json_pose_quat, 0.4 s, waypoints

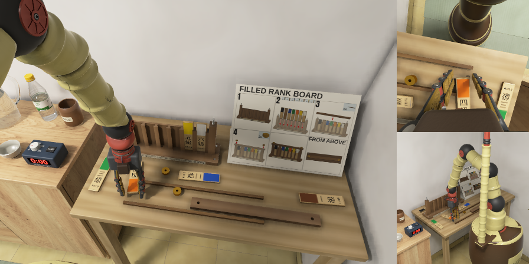R 474 -20 820, -13 0 -99, -22 98 3, 50. Base. Camera 21 -310 1605, 69 10 -72, 15 -99 0
{"arm": {"position": [0.474, -0.020, 0.820], "rotation": [0.063, 0.110, -0.992, -0.006], "gripper": 0.050}, "base": [0.000, 0.000, 0.000]}

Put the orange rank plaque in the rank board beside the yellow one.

{"arm": {"position": [0.474, -0.020, 0.818], "rotation": [0.062, 0.110, -0.992, -0.005], "gripper": 0.026}}
